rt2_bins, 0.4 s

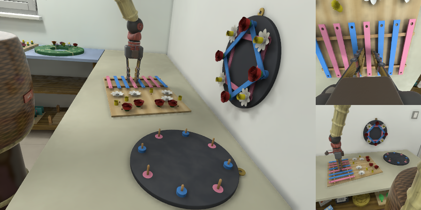R 565 396 816, -1 0 -100, -99 -15 1, 27. Base. Camera 513 -656 1161, 18 89 -42, 98 -15 10

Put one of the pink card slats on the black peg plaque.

0 128 128 127 128 128 128 231 128 128 128
